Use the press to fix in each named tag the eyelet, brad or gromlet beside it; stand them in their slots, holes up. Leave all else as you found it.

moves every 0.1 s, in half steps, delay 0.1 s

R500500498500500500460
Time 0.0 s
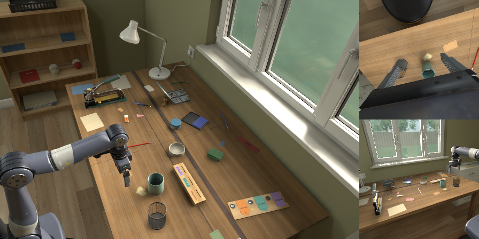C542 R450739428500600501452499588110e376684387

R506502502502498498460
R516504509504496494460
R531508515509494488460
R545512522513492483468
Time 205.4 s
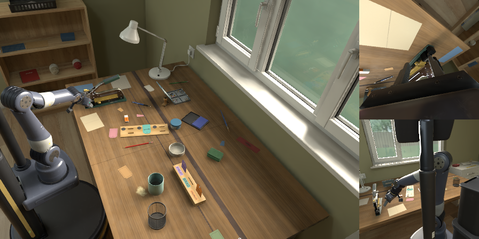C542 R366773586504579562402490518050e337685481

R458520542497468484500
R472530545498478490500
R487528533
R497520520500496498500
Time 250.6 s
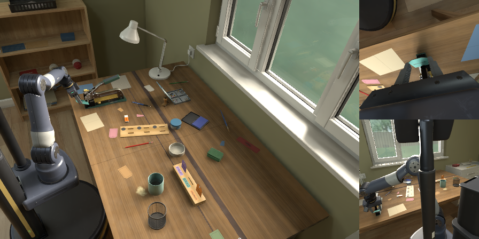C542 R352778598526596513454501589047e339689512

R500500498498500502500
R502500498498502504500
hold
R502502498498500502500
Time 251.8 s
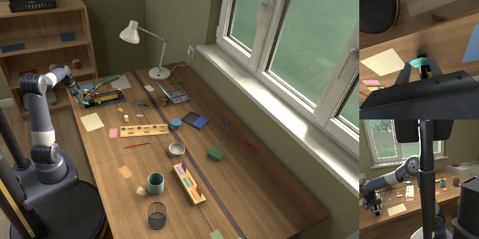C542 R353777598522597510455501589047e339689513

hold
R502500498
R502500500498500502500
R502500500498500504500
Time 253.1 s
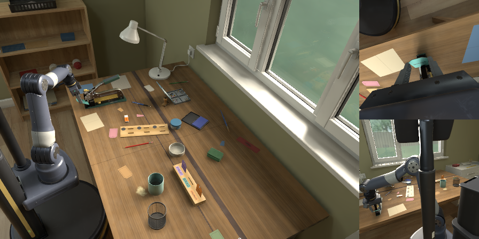C542 R353777598519598509455500589047e340689514

hold
hold
hold
hold
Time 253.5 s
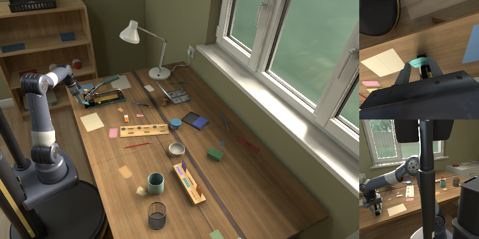C542 R353777598519598509455500589047e340689514

hold
hold
hold
hold
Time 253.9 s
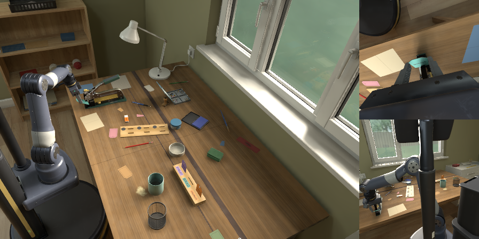C542 R353777598519598509455500589047e340689514

hold
hold
R496500496
R494500496
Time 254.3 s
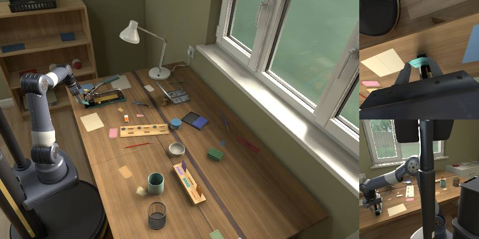C542 R353777598519598509455500589047e340689513

R494500496
R494500496
R494500496500500500500
R496500496502500496500
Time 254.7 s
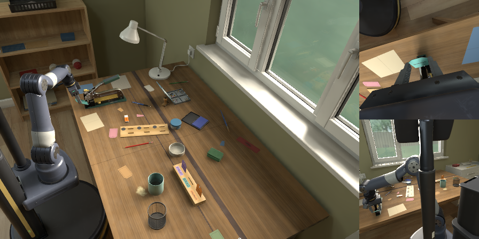C542 R351777598519598509455501589047e340689513

R496500496504500492500
R494502496504500490500
R494502496507500488500
R494504496507500486500
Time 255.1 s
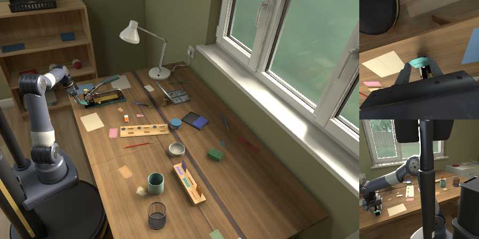C542 R350778597526596512455501589047e338689511

R494504496507500484500
R494506498509500482500
R494506500511500482500
R494506500509500482500
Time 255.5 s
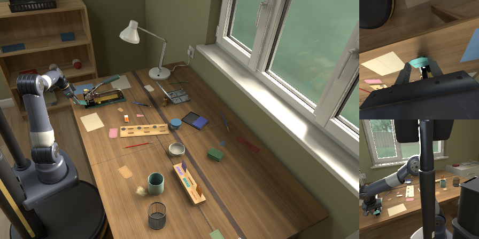C542 R348779597538591518455501589047e336688511

R494506498509500482500
R494508498509500482500
R496506498507500484500
R498504498504498490500
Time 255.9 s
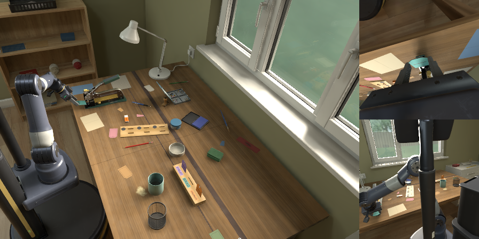C542 R347781597549584523455502589047e334689511

R500502500504498494500
R500500500
hold
R500500498
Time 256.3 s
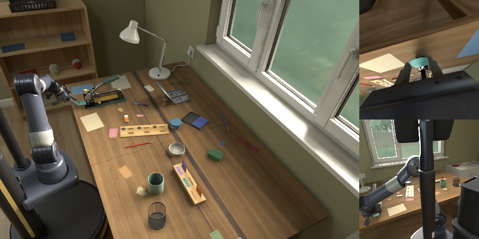C542 R347781597551582525454501589047e334689511

hold
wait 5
R512500501502502498500
R520502505502502496500
R518502505
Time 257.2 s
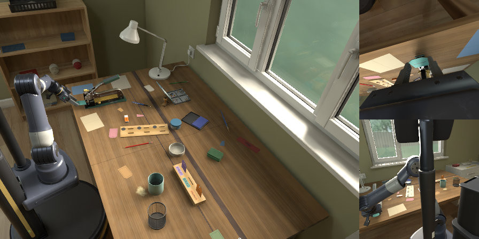C542 R349782597552582525455501589047e334689512

R510498502
R506498502
hold
hold
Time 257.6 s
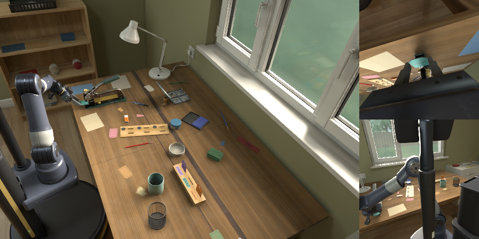C542 R350782598552581525455501589047e334689513

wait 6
R500498498
hold
R498498498
hold
hold
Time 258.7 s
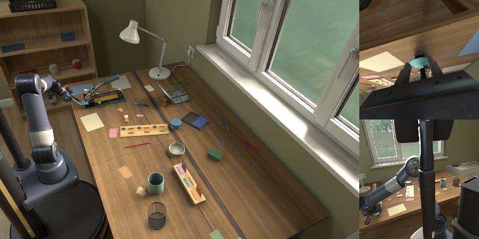C542 R350782598552581525455501589047e334689513

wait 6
R496500494500496498500
R495500488502492498500
R499498486502486500500
R507498486500482500500
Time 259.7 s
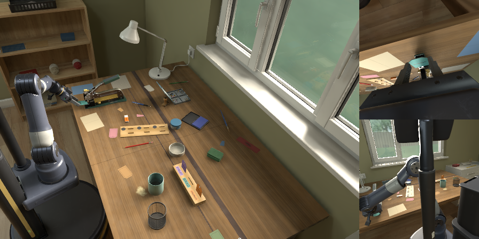C542 R349782596551581529450501587047e334688510

R511500486500480500500
R511500486500480500500
R509500486502480500500
R509500488502480500500
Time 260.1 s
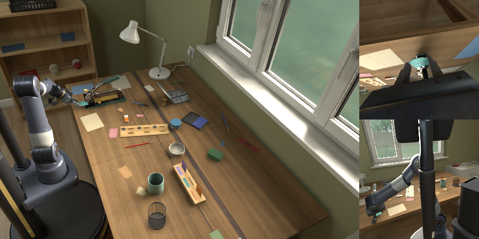C542 R351782594547581536439501579047e336687503

R511500488500478498500
R511500486500478498500
R511500486500480500500
R513498489500480500500
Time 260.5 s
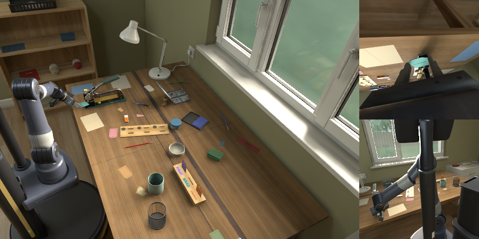C542 R353782591541580544426501567047e338686497

R513500489500480500500
R513500489502480500500
R511500488502480498500
R510500490500482498500
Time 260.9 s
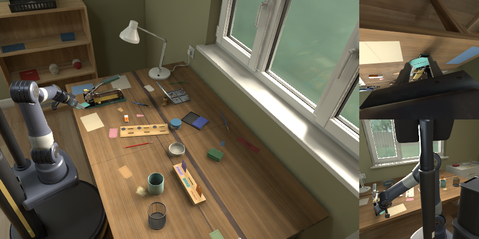C542 R355782589535579550417501556047e339685491

R508500492500486500500
R506498496500492500500
R504500496500496500500
R502500498500498500500
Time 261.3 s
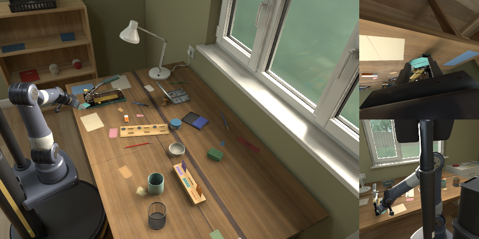C542 R357782588530579553412501548047e339685489

R500500498
hold
hold
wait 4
R510498496
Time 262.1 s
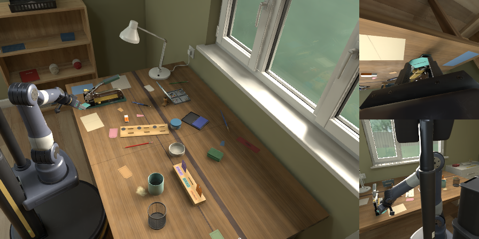C542 R357782588530579553412501548047e339685489

R516496495500498502500
R520496495
R518496497
R514498501
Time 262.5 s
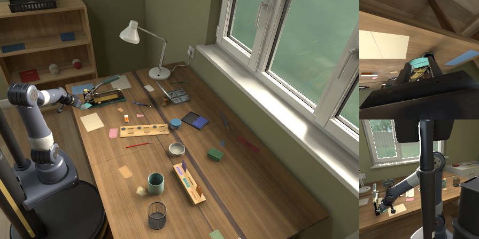C542 R361782587529579554412500547047e339685488

R510498506
R508498510
R506500510
R506500508
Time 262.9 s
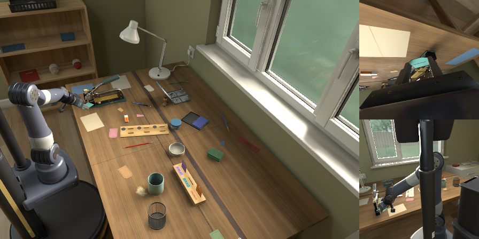C542 R362782589529579553412501547047e339685490

R506498506
R504498504
hold
hold
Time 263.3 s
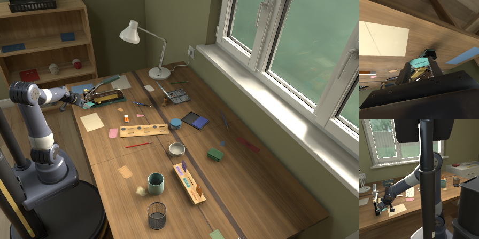C542 R363781591529579554412501547047e340685491

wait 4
R498500500
hold
R498500500
R498498500
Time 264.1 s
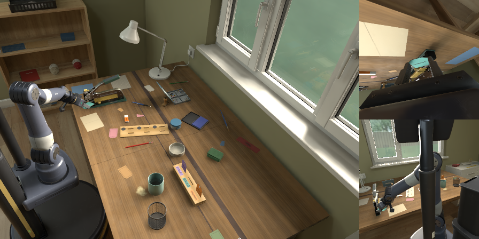C542 R362782591529579554412501547047e339685491

hold
hold
R500500498
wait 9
R498498498
hold
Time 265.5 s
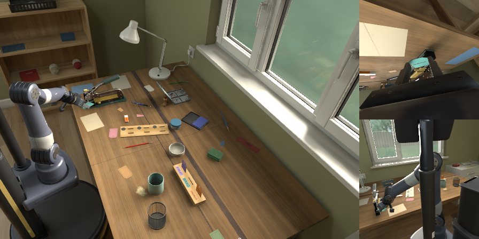C542 R362782591529579554412501547047e339685491

hold
hold
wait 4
R502500498
R502500494
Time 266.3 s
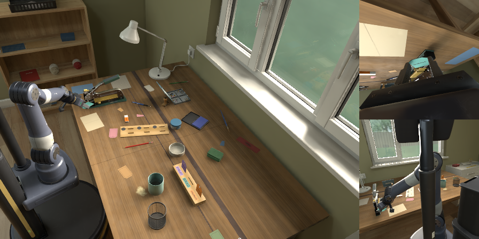C542 R362781591529579554412501547047e339685491

R499500488
R493498486
R486498489498502500500
R484500493
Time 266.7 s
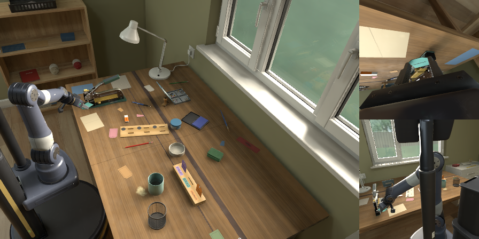C542 R360781588530579553412501548047e339685488

R486500497
R488500499
R492500500
R496500500
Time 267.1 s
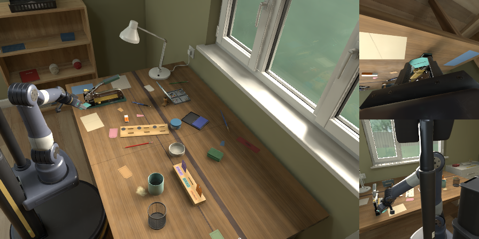C542 R358782588530580552412501548047e339685488

hold
hold
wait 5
R496500500500506500500
R492500504500512500500
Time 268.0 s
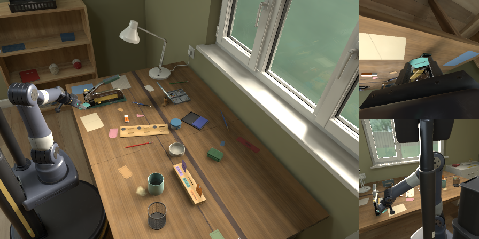C542 R357782588531580551414501551047e339685489

R488498507500516500500
R486498507500520502500
R486498507500522502500
R488500507500520500500
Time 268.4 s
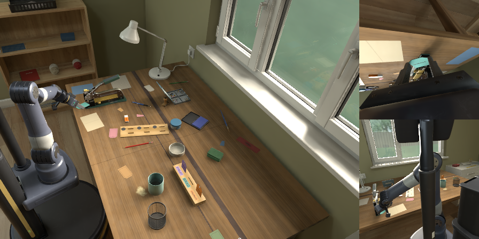C542 R354782590537580547421501561047e339685494

R488500507500520500500
R486498507500522500500
R486498509500522500500
R488500509500522502500
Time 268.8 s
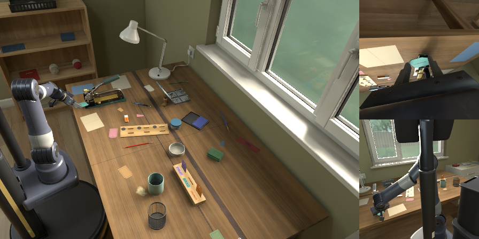C542 R350782592545580539433501575047e337686500

R488500509500520502500
R488498509500520500500
R490498510500520500500
R490500510500520502500
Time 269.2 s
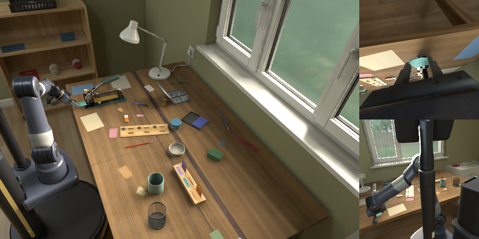C542 R348782594550581531446501584047e335687506

R494500508500516502500
R500500508500512500500
R502500508500508500500
R502498506500506500500
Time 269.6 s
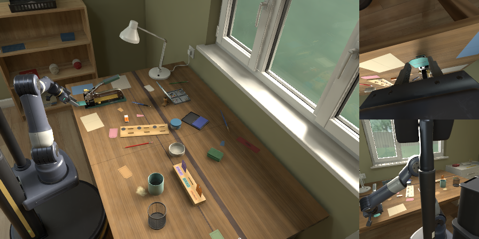C542 R347782596552581527453501588047e334689511

R502498504500504500500
R502500502
hold
hold
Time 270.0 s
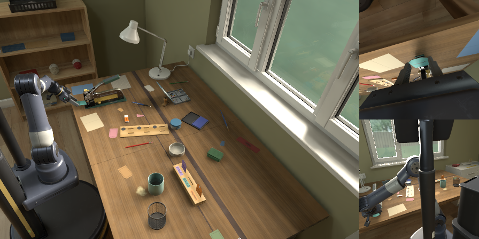C542 R347782597552581526454501589047e333689512

hold
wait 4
R502498498502502496500
R504496500504502492500
R504496500505500488500
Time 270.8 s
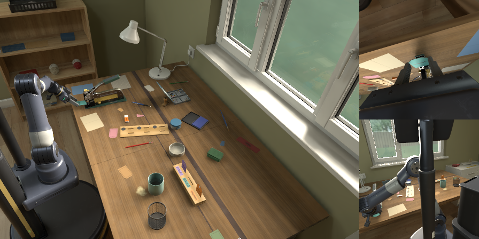C542 R348782597556579527455501589047e333689512

R508496502507500488500
R524498509506500490500
R541502518504500492500
R551504522502500494500
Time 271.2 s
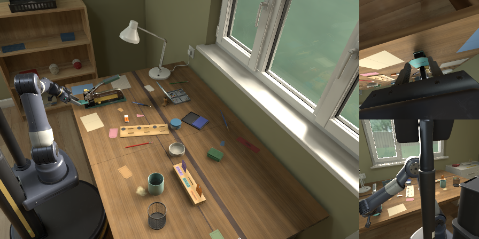C542 R353782599561574529455501589047e333690514

R553502524502500494500
R545500520
R535500516502500498500
R522498509
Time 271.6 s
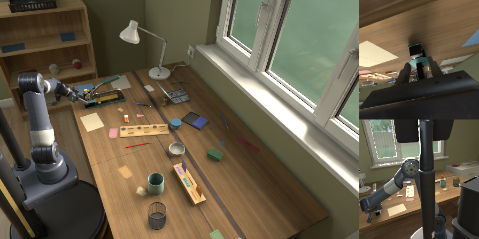C542 R363782605563572530455501590047e335691518

R514498505
hold
hold
hold
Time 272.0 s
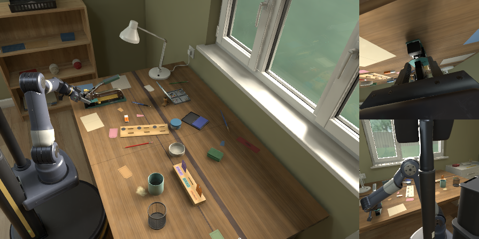C542 R364782605563572530455501589047e335691519

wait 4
R504498500
R506500502
hold
R504498500
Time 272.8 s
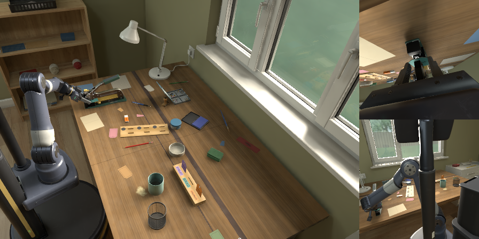C542 R364782606563572530455501589047e336691519

R506498500
R506498500
R504500500
hold
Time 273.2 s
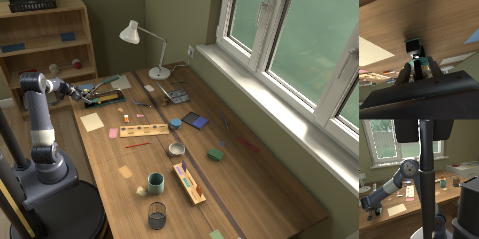C542 R365782606563572530455501589047e336691519

hold
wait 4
R500498498500500500517
hold
hold
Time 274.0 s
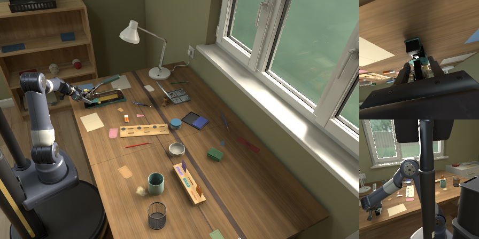C542 R365782606563572530455501589059e336691519

hold
hold
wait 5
R484498489
R469496481500498500521
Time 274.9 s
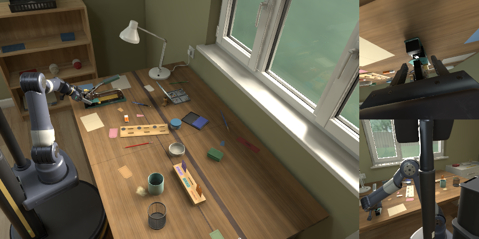C542 R363782605563572530455501589065e336691519

R461496474500492500500
R463498472498486502500
R477498475496476504500
R493498480496468504500
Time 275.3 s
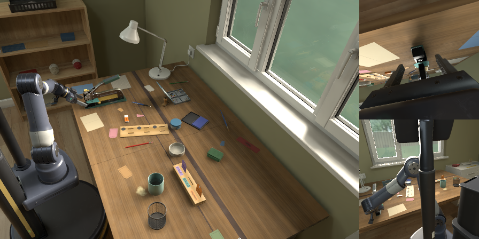C542 R357782600557573538443502582085e335689512

R503500482496466504500
R503500482496464504500
R503500480496464506500
R503500480496466506500
